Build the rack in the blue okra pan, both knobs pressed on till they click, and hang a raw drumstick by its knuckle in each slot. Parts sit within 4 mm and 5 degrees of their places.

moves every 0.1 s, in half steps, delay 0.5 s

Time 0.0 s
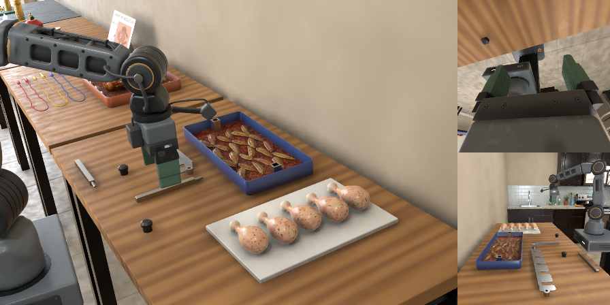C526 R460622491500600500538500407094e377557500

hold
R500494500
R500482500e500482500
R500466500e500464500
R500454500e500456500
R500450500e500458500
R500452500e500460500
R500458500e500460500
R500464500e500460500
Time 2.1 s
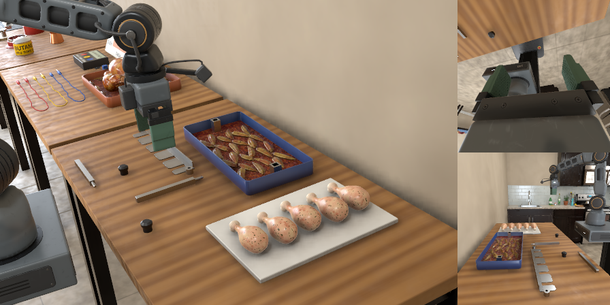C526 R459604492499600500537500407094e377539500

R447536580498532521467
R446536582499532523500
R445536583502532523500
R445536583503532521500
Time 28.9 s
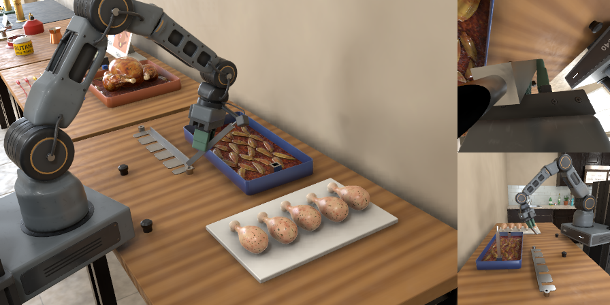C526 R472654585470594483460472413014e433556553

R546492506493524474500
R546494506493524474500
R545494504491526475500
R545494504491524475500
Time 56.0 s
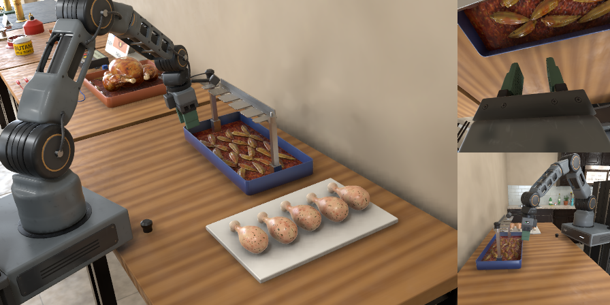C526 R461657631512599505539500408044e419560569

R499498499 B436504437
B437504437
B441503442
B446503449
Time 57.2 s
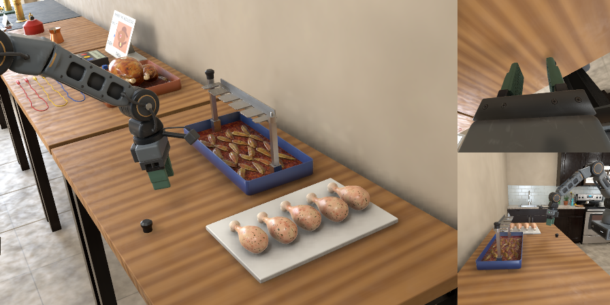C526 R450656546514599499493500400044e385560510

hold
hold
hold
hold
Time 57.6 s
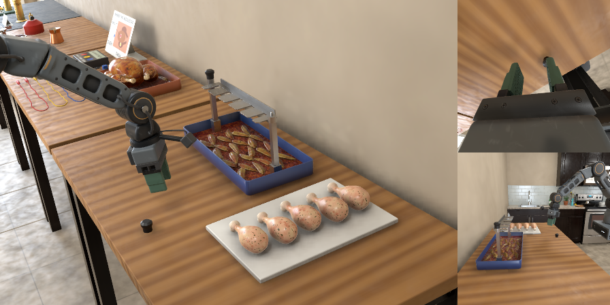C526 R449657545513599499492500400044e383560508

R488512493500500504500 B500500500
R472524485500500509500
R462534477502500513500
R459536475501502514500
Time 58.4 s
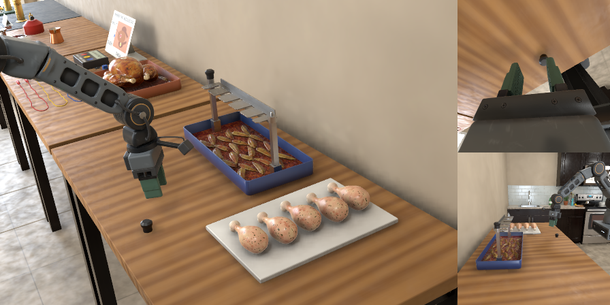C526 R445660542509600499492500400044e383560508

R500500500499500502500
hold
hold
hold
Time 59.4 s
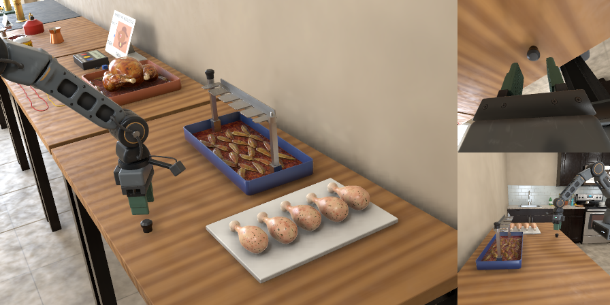C526 R438667538500600500491500400044e384560507

R500534500
R501516498
R501504498
R500500500
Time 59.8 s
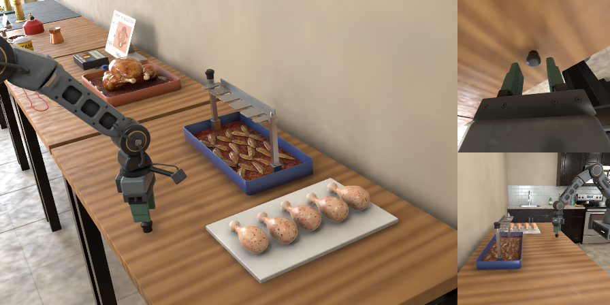C526 R438673538500600500491500400041e387563509

hold
R500500500500500500460
hold
hold
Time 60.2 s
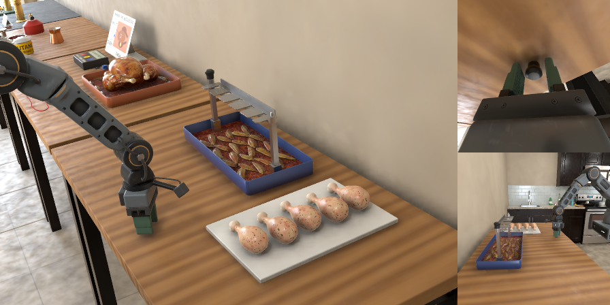C526 R438680538500600500491500400040e390567510

hold
hold
hold
R500496500
R500480500
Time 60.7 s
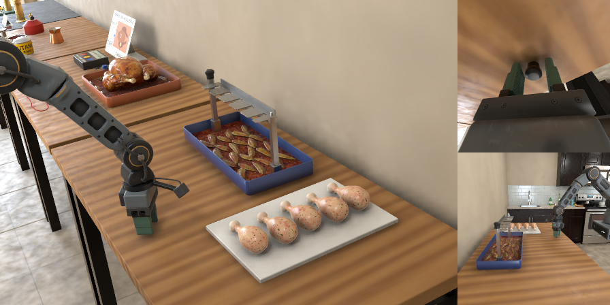C526 R438680538500600500491500400038e390567510

R498460499500498500500
R496448500500488500500
R491446500500476500500
R487446499500470500500
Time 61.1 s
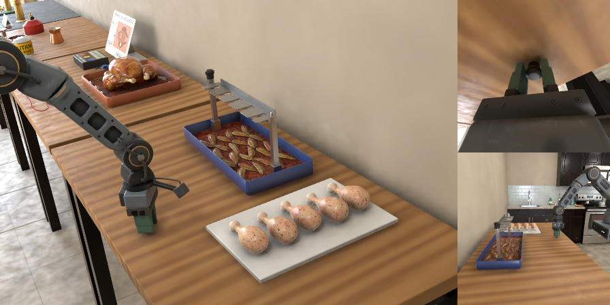C526 R438680538500600500491500400027e390567510

R482446499500468500500
R480446498500468500500
R480446498498468499500
R480450498497470501500
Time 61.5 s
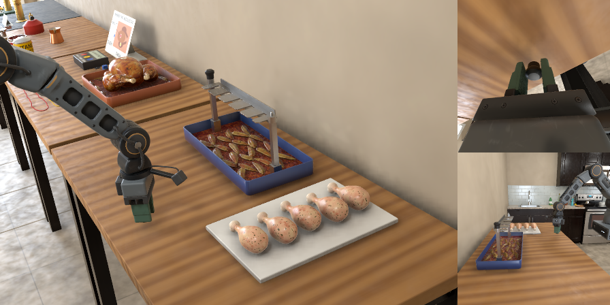C526 R437671538500600500498500400027e386563508

R480454498499472502500
R485462499500480500500
R489472499500486500500
R496486500
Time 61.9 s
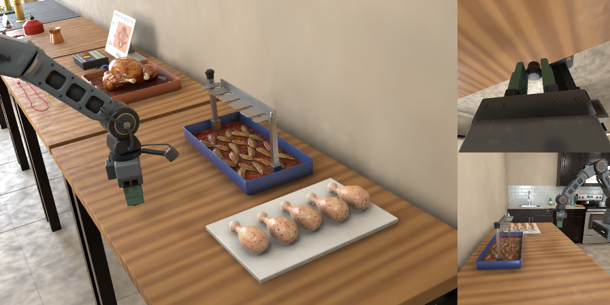C526 R433660538500600500522500402027e379556505

R499496502
hold
R500500500
hold
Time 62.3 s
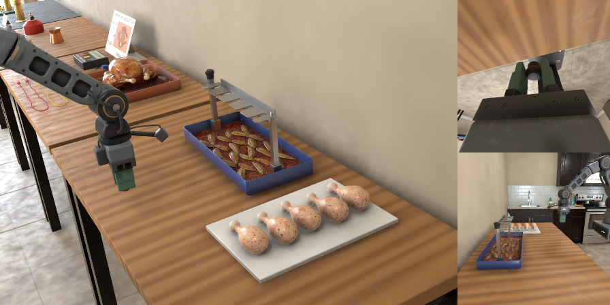C526 R430650538501600499539499408027e373551502

B506500500
B517500501
B529500502
B539500501
B548500501
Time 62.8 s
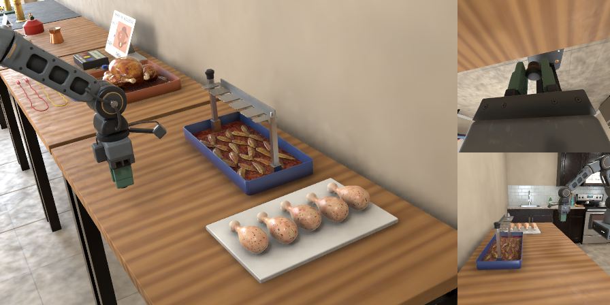C526 R429649538500600499541499409027e372550501

B556500502
B561500503
B564500504
B564500504
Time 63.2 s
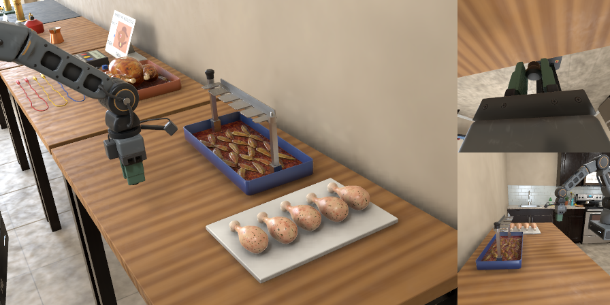C526 R437649541500600499541499409027e378550504

B563500504
B559500504
B553500504
B545500503
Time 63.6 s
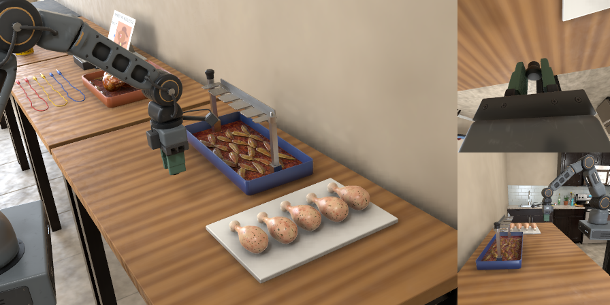C526 R461649550500600499542499409027e400550511

B535500502
B523500502
B512500501
hold
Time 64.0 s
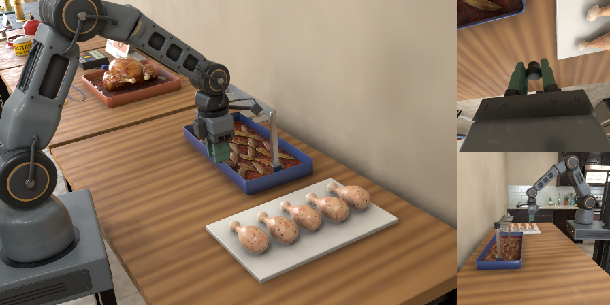C526 R485649559500600499543499410027e426550521

hold
hold
hold
R502496501
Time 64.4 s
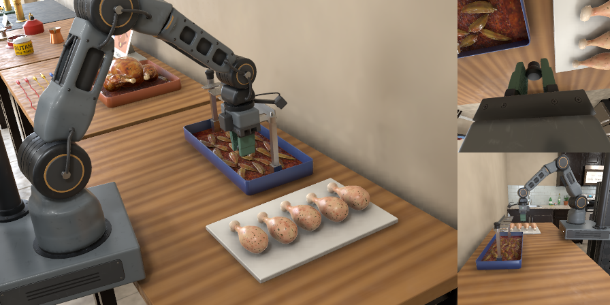C526 R498649565500600499544499410027e441550526

R508480507500494500500
R516460516500484500500
R526442527500476500500
R534434534500470500500
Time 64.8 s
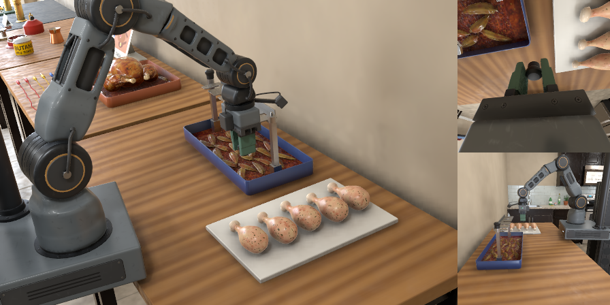C526 R498649564500600499544499410027e441550526

R538432538500466500500
R542436543500464500500
R544446544500464500500
R545460542500468500500
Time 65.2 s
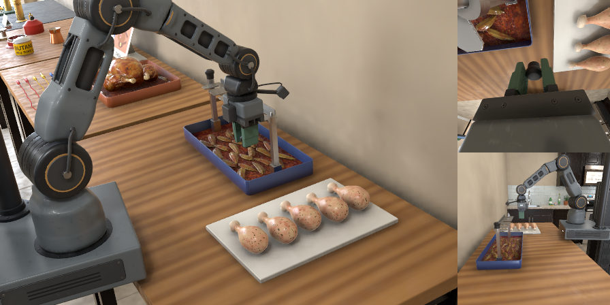C526 R500643567500600499551499414027e441550526

R539474537500476500500
R529486529500484500500
R514494515500492500500
R504498505
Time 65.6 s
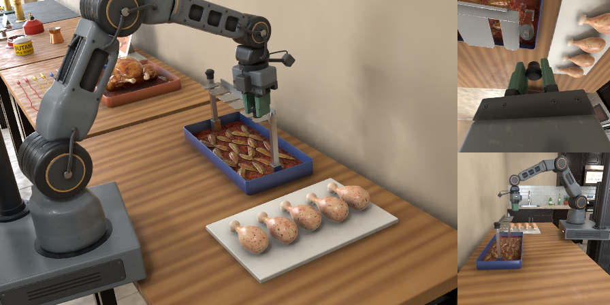C526 R509629576500600499571499430027e443552529

R500500500
hold
hold
hold
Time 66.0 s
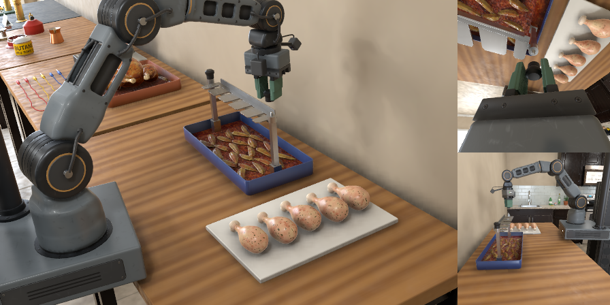C526 R517623583500600499582500442027e449558534

hold
R502520501
R502540501
R502542501
R500530500
R500522500
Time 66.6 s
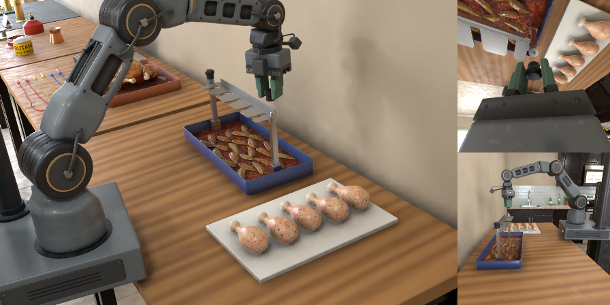C526 R517623583500600499582500443027e450558535

R500522500
R500522500
R500518500
R501518498
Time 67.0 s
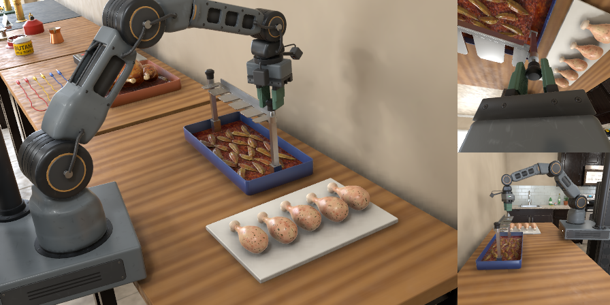C526 R517631583500600499582500442027e451560535

R503516499
R504508500498500503500
R508500502497500505500
R506498501
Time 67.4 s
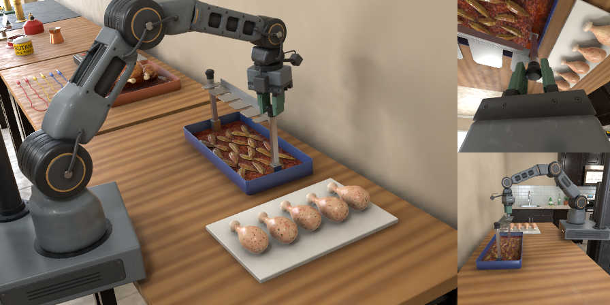C526 R517634583500600500582500442027e452561536

hold
hold
R502498501500500500531
hold
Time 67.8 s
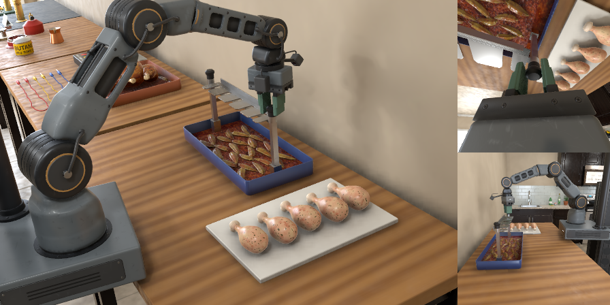C526 R517634584498600499582501443027e452561536

hold
hold
hold
hold
hold
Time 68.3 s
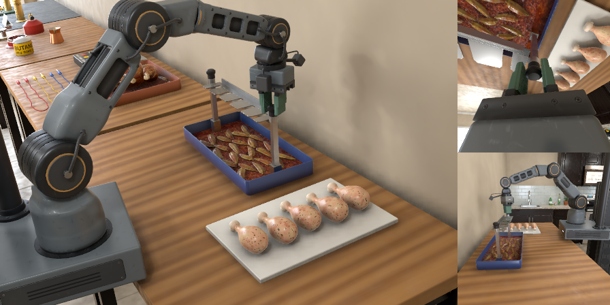C526 R518634584497600499582502442027e453562537

hold
R500486500
R501460498
R505446491496492502500
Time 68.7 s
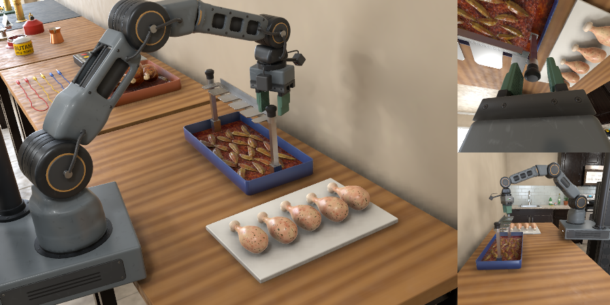C526 R518634584497600499582501442049e453562537

R517452480490480506500
R530470469484470507500
R539492458484466507500
R543512454484466507500
